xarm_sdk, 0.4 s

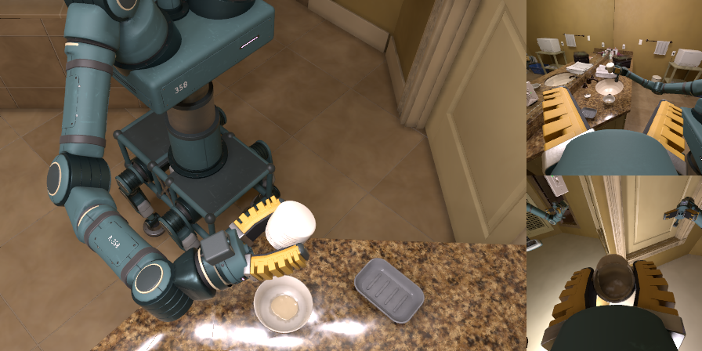R 654 -301 320, 43 82 38, -88 47 0, 49. L 540 196 469, 19 -98 -7, -98 -18 -11, 87. Camera 834 -550 890, -39 42 -82, 72 70 2
right.set_servo_cartesian([653.7, -301.3, 320.2, 0.0, 67.8, 62.0])
right.set_gripper_position(481)
left.set_servo_cartesian([539.8, 195.6, 469.2, -123.3, -82.7, -136.3])
left.set_gripper_position(848)

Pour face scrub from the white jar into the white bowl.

right.set_servo_cartesian([654.0, -300.4, 310.2, 0.0, 68.1, 62.3])
right.set_gripper_position(386)
left.set_servo_cartesian([540.5, 195.2, 470.0, -123.1, -82.7, -136.4])
